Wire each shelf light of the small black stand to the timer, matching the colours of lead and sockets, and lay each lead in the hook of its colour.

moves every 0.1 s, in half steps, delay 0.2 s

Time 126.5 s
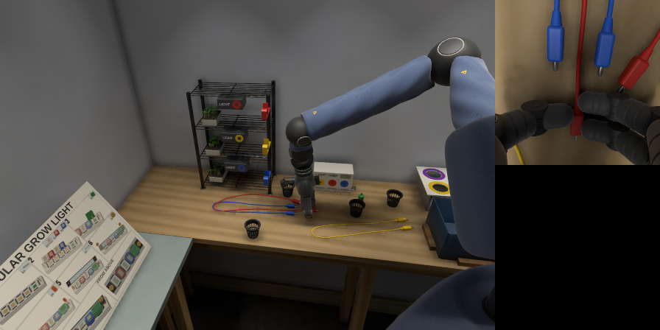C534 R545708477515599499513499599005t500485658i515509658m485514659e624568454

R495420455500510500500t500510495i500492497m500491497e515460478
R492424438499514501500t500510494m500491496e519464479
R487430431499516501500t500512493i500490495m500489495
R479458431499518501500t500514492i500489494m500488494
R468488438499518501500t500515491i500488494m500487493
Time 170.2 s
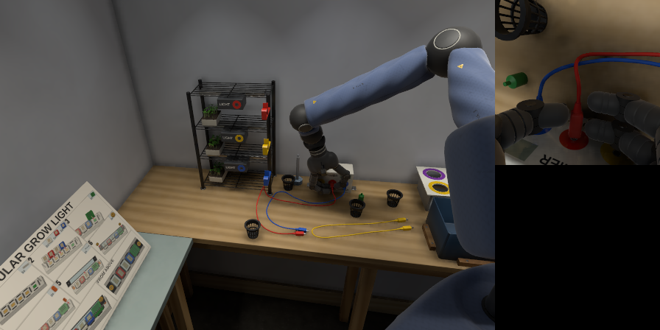C534 R571699497537593499408536516014t500481659i515518660m485517661e621561450

Rt500499499i500494499m500499499
Ri500494500m500500499
Ri500495500
Rt500505498i500498498m500495498
Rt500514493i500492494m500488494
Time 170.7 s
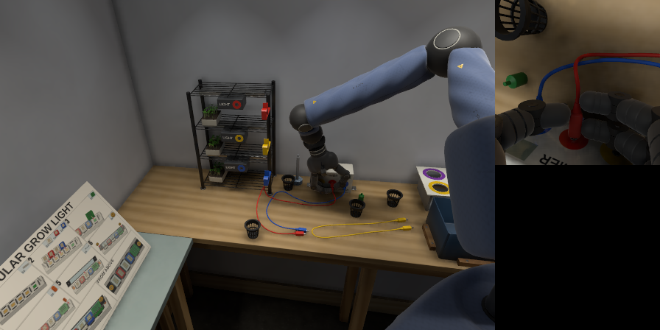C534 R571699497537593499408536516009t500481659i515510660m485514661e621561450

Rt500522487i500486490m500482490
Rt500522486i500484490m500481489
hold
R499496499
hold
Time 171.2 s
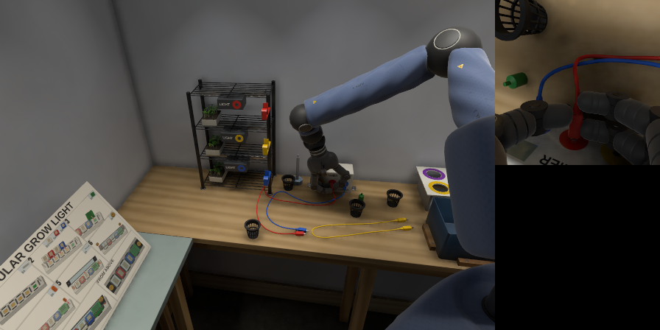C534 R571699497536593499408536516004t500484657i515509659m485513660e621561450

hold
R497494500
R497492503
R499492507
R500494511500500500500
